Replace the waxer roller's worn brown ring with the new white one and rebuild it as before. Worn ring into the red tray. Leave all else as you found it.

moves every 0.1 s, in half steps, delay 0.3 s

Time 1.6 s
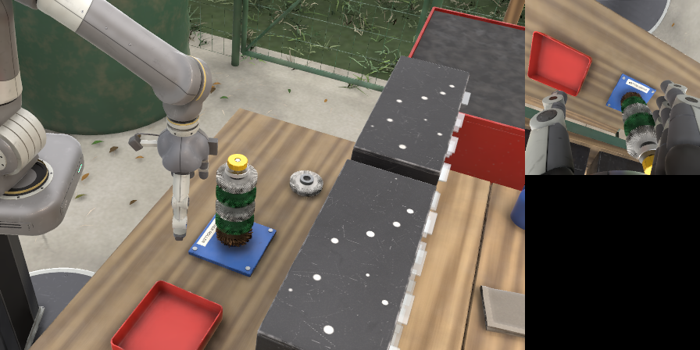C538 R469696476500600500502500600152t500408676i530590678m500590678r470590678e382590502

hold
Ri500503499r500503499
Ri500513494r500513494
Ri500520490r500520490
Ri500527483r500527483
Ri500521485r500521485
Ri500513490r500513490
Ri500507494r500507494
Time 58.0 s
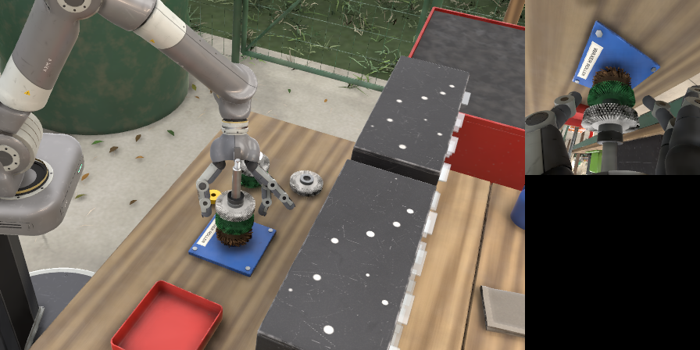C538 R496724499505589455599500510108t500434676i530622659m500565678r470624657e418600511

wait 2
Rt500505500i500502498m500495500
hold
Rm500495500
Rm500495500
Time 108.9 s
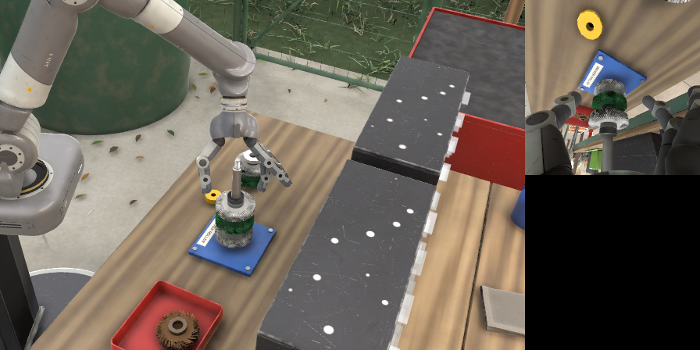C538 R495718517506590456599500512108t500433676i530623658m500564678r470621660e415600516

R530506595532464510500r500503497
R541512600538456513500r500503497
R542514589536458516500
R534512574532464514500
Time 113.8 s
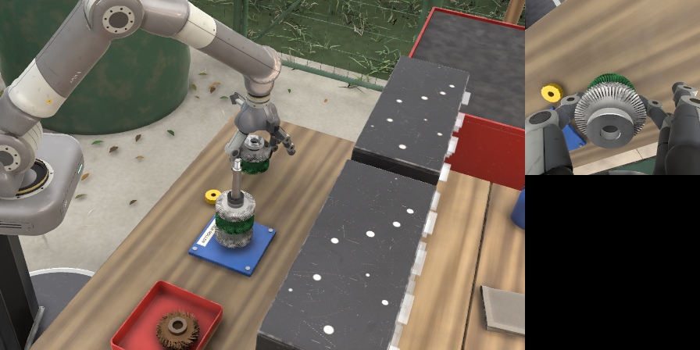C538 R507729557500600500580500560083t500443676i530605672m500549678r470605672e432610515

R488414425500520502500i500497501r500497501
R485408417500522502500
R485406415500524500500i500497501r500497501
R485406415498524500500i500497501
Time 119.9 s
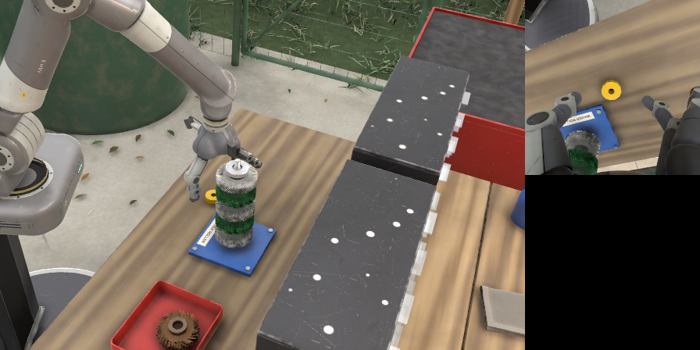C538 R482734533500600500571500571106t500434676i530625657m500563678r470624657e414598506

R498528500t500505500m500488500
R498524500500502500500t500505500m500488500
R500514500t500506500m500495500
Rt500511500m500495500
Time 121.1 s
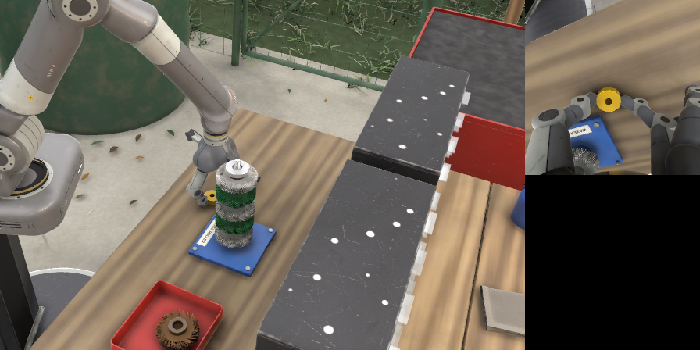C538 R482743533500600500572500569036t500462675i530619662m500522674r470619662e421602506

R500482500i500492505r500492505
R500462500i500492505r500492505
R500436500i500492505m500465484r500492505
R500414500i500493504r500493504
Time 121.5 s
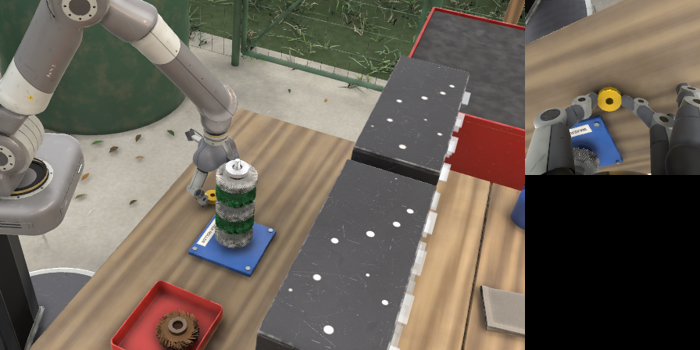C538 R482743533500600500572501569035t500464675i530609669m500523676r470608669e421601506

R500394500500498500500
R500384498500496500500
R503380490500486500500
R508380481500472502500t500524493i500498501r500499500
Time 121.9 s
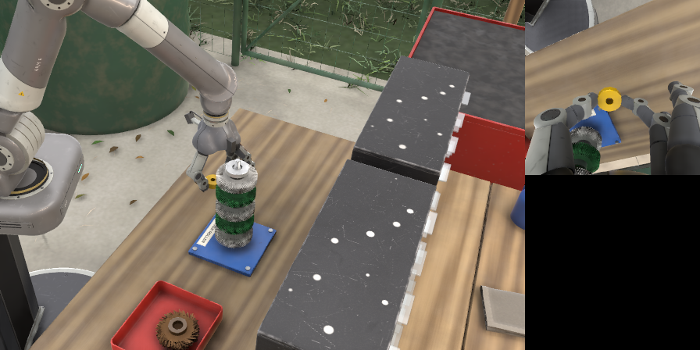C538 R482727533500600500572500569035t500464675i530600674m500523676r470599675e412597506

R512386468500454502500
R517396458498440502500r500498500
R518410453498434502500r500497501
R520424449500430502500
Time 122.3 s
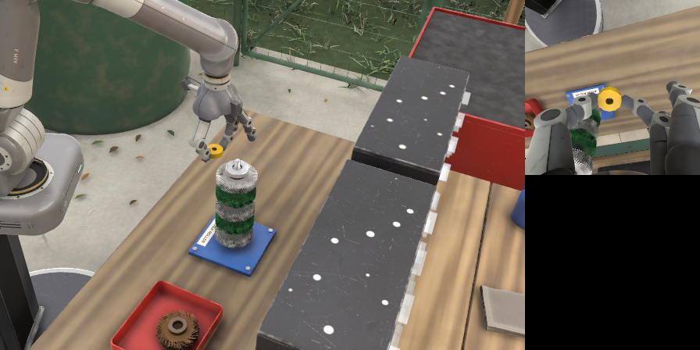C538 R483701530501600500560499580035t500464675i530598675m500523676r470598675e397592506

R519440445500430500500
R521452441498430500500
R524466436498430500500
R525480430498432500500
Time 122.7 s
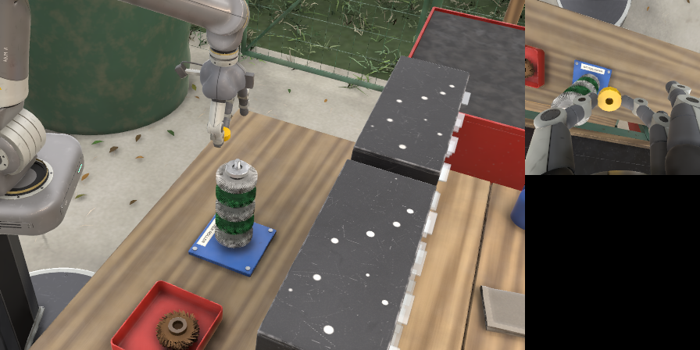C538 R487682520500600501513499599035t500464675i530597676m500523676r470595676e391591505

R525492428498434500500
R524500434500440500500
R518504449500456500500
R510504468498474500500
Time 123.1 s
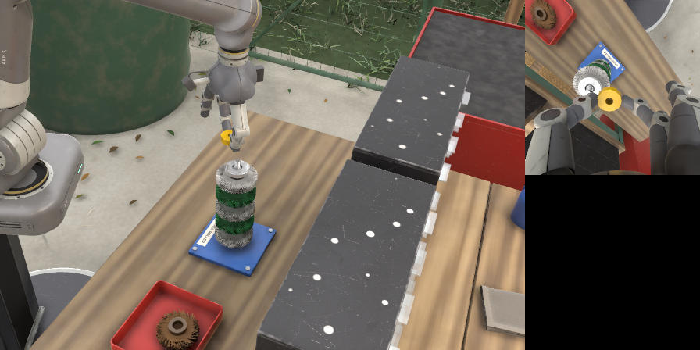C538 R492675505500600500461500592035t500464675i530597676m500523676r470595676e393591502

R504502487498488500500
hold
R500500498
hold
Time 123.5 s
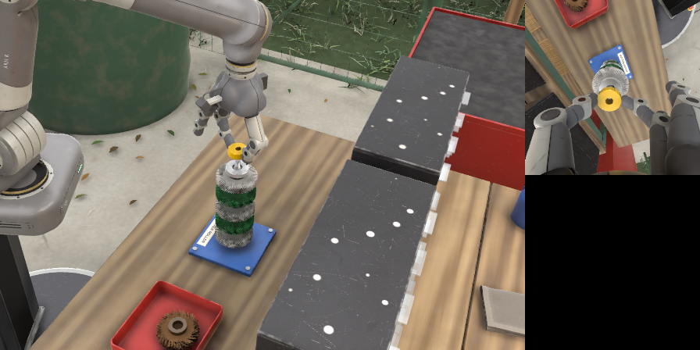C538 R495676496500600500436500577035t500464675i530597676m500523676r470595676e397592499

R500502500
R501510504
R499516506
R499518504
R498516500
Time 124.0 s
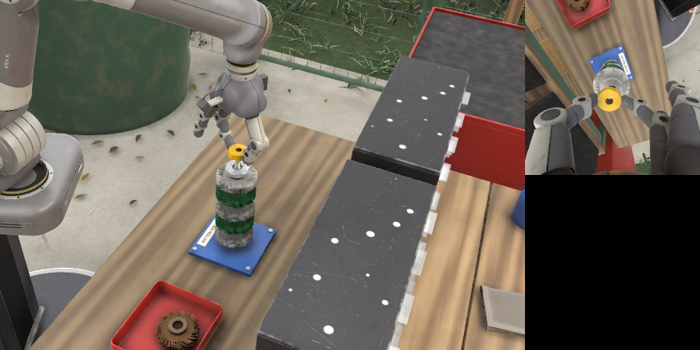C538 R495677496500600500436500577035t500464675i530597676m500523676r470595676e398592499

hold
R500502500
hold
hold
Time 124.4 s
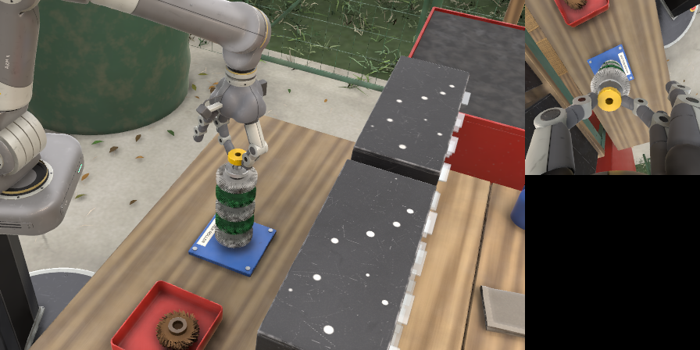C538 R495680497500600500436500577035t500464675i530597676m500523676r470595676e398593499

R500508500
R500516500
R500512500500506500500
R500502498500518500500
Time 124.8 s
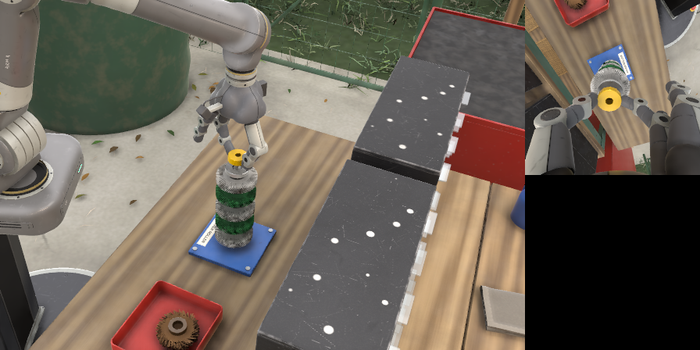C538 R495681497500600500436500577035t500464675i530597676m500523676r470595676e398593499

R502502500500534500500
R502502500500550500500
R502502500500572500500
R504502498500592500500
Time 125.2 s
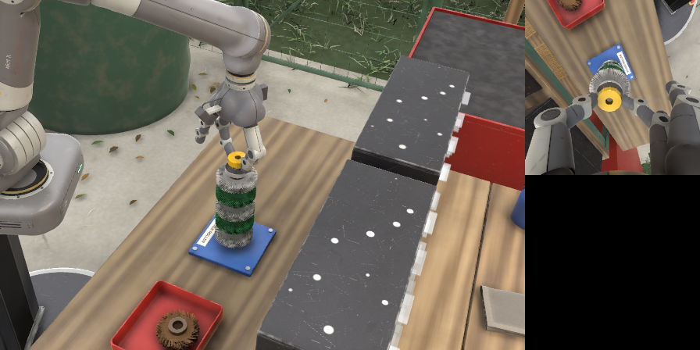C538 R495682497500600500443500582035t500464675i530597676m500523676r470595676e398593499

R504502498500598500500
R504502498498598500500
R503502496498600500500
R501502496500600500500
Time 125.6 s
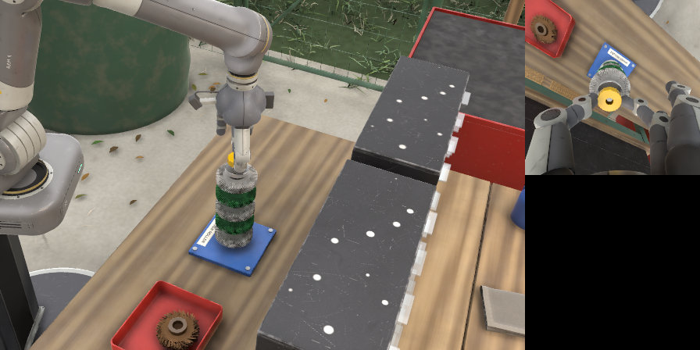C538 R496682497500600501498499600035t500464675i530597676m500523676r470595676e399593499

R501502496500600500500
R501502496500600500500i500499500m500464483
R499502496500600500500
R499502494500598500500
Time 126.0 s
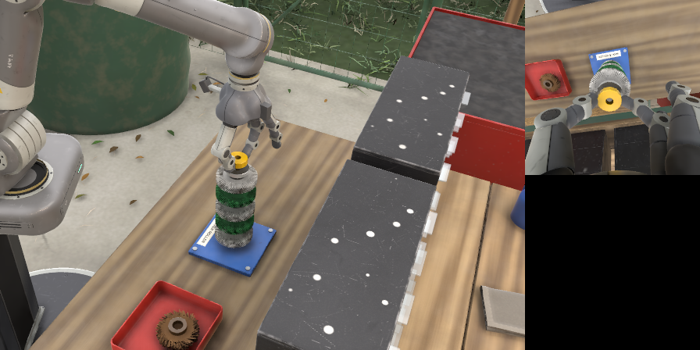C538 R497682496500600500567500575035t500465675i530597676m500523676r470595676e400593500

R497502494500598500500i500498500
R498502496500600500500
R498502496500600500500
R496502497500600502500
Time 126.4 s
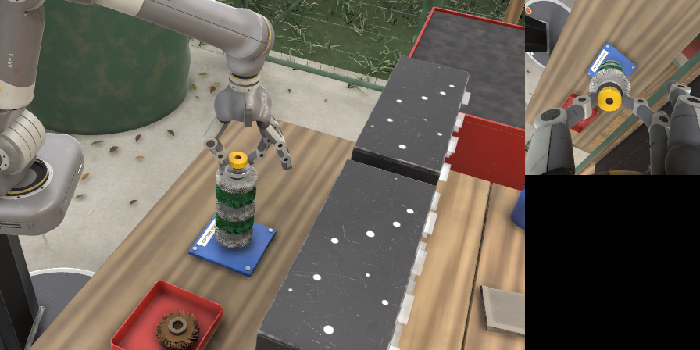C538 R497682495500600500600500509035t500464675i530596676m500523676r470595676e400593501

R496502497500598502500
R496502499500598500500
R494502499500598500500
R494502501500598500500
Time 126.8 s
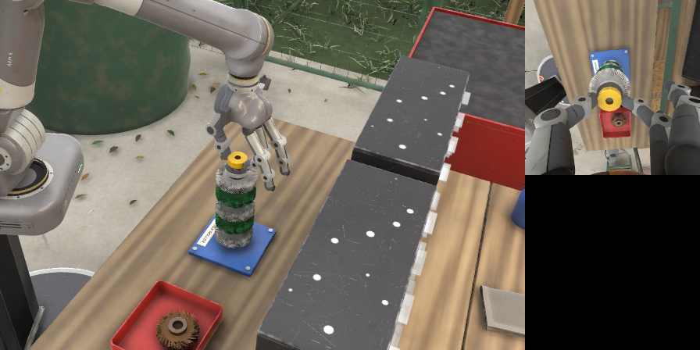C538 R497682494500600500578500438035t500464675i530594676m500523676r470595676e400593502

R496502501502598500500
R496502501502598500500
R496502502500598500500
R496502502500598500500
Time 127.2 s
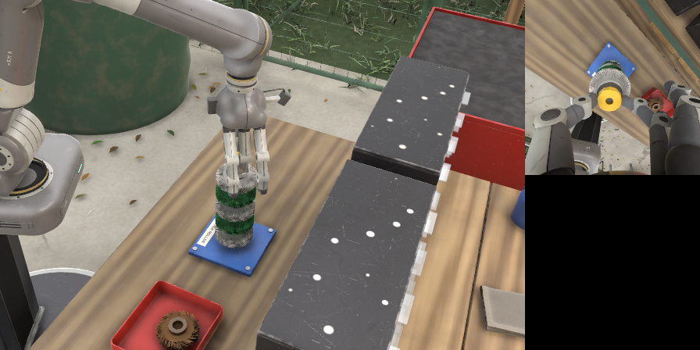C538 R496682494500600499515499401035t500464675i530594676m500523676r470595676e399593503

R496502502500598500500
R499502504500598500500
R499502504500598500500
R501502504502598500500
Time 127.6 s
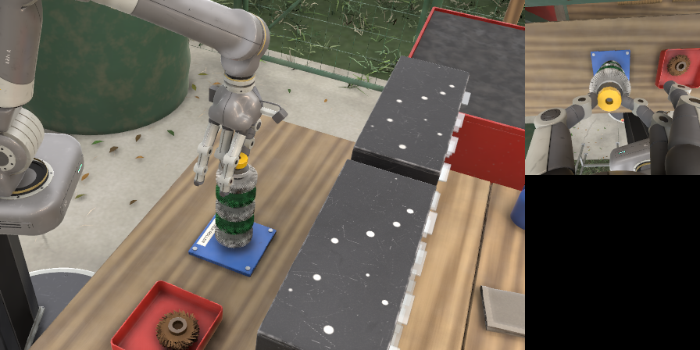C538 R495682495500600500443500418035t500464675i530594676m500522676r470595676e398592504

R501502504502586500500
R500502502500568500500
R502502502500542500500
R502502500500518500500
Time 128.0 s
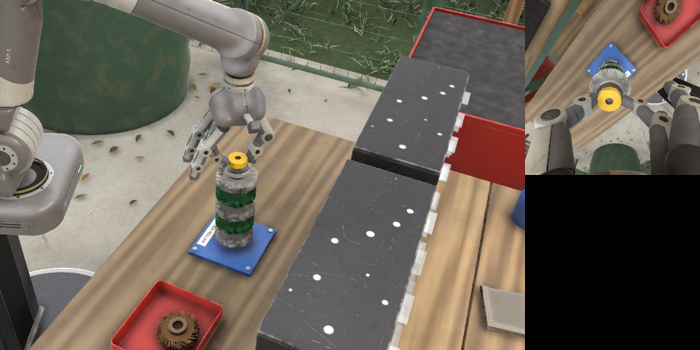C538 R494683495500600500403500478035t500464675i530594676m500523676r470595676e398592505

hold
hold
R504502498500496500500t500517496m500474489
R506502497t500505499m500492498
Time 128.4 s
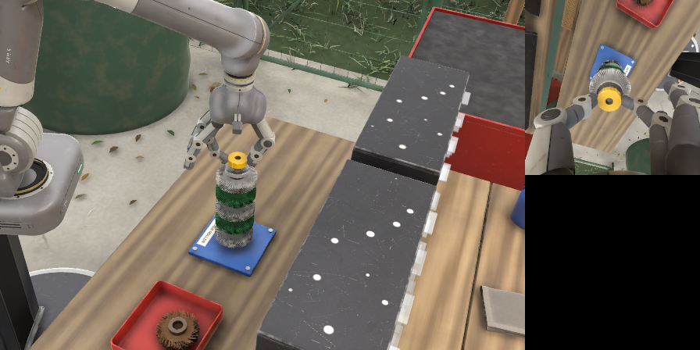C538 R494683496500600500400500505035t500464675i530594676m500523676r470595676e398592505

R506502497500496498500t500499500m500501500
R504502498500492498500t500497500m500501500
R504502498500476500500
R504502498500458500500m500499500
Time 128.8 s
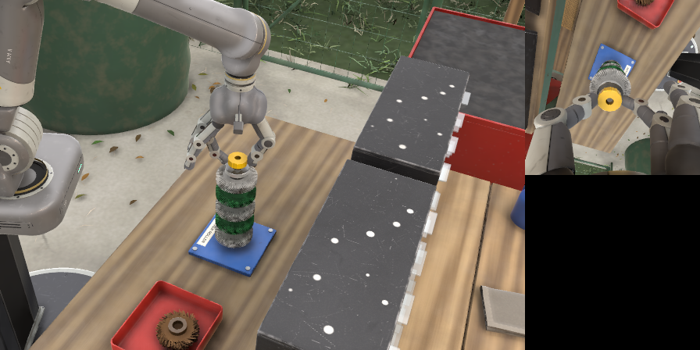C538 R495683496499600500400499503037t500464675i530594676m500525676r470595676e399593505

R502500498500434500500t500500501i500504498m500501500r500504498
R500498498500414500500t500503500
R502500500500406498500
R502500500500404498500
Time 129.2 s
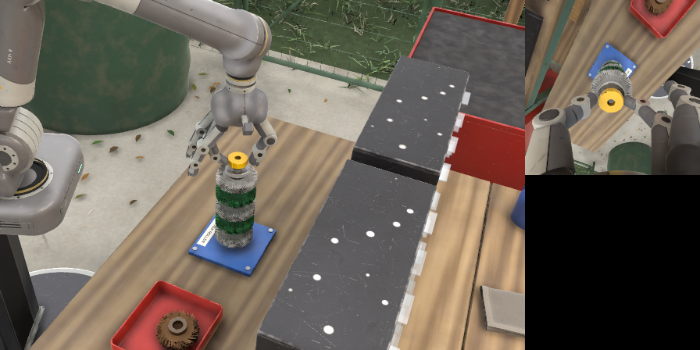C538 R495683495500600500402500479042t500462675i530594676m500527677r470595676e399593505

R500500500500404500500
R502500500500404500500
R502500500500406500500m500499499
R502500500500406500500
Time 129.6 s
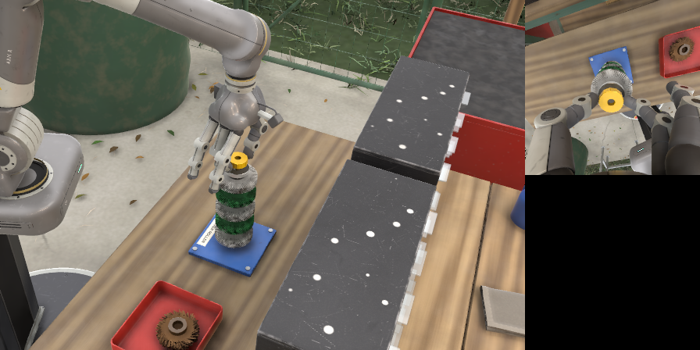C538 R495683495500600500440500420041t500464675i530598674m500528677r470598674e399593504

R502500500500404500500
R502500500500404500500
R500500500500406500500m500499500
R500500500500406500500e500500488
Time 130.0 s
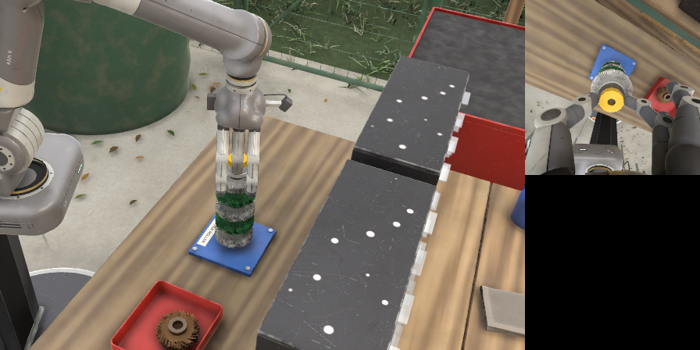C538 R496683495500600500509500400041t500464675i530598674m500528676r470598674e399593503

R500500502500404500500
R500500502500404500500
R501500504500406500500
R500500502500406500500m500498500
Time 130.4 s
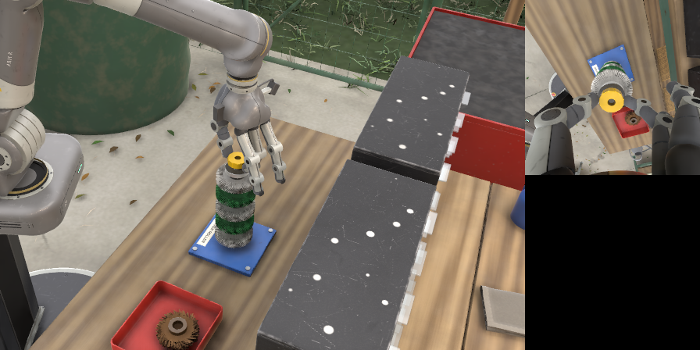C538 R496683495500600500573500432040t500464675i530598674m500528676r470598674e399593502

R500500500500406500500
R500500500500406500500
R498500502498404500500m500498500
R498500502498404500500
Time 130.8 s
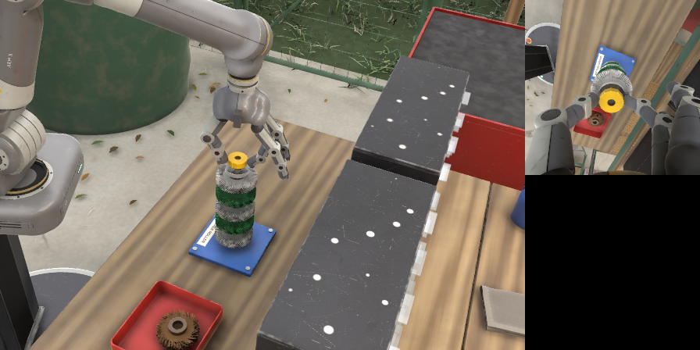C538 R496683496500600500600500498041t500464675i530598674m500529676r470598674e400593501

R498498502500406500500
R498498498500406500500
R498500500500404500500
R498500500500404500500m500498499
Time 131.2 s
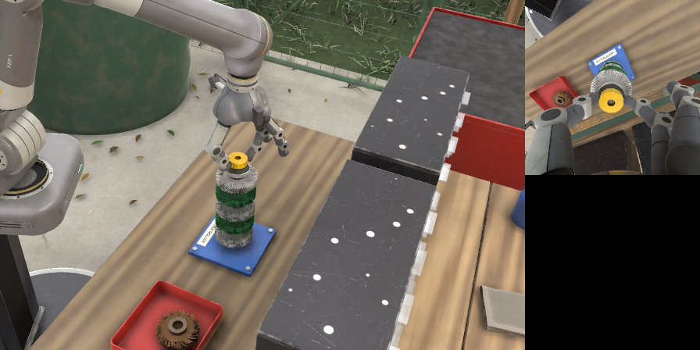C538 R496683496500600500576500565040t500464675i530598674m500528677r470598674e399593500

R498500500500406500500
R498500498500406500500m500498499
R500500498500404500500
R500500498500410500500
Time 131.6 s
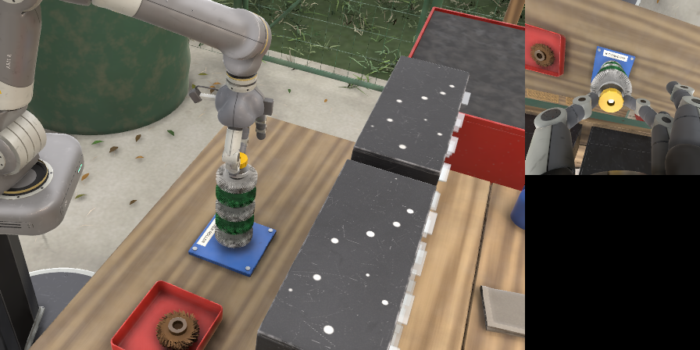C538 R496683496500600500512500599040t500464675i530598674m500528677r470598674e399593499

R500500498498424500500
R498500498498446500500
R500500500500476500500
Rm500498500
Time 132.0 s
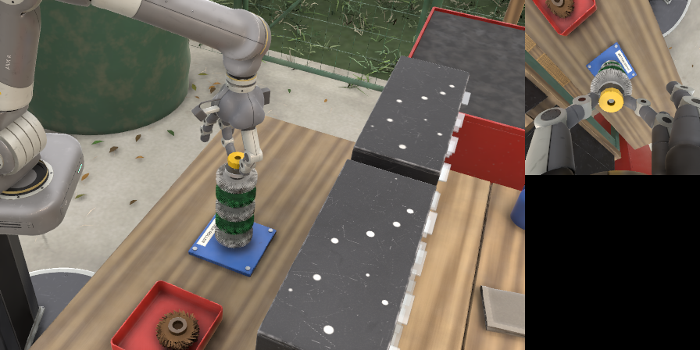C538 R495683496500600500446500584040t500464675i530598674m500528676r470598674e399593499

hold
R500500500500500500500
hold
hold
R500500500500502500500t500504501i500527483m500503502r500526482
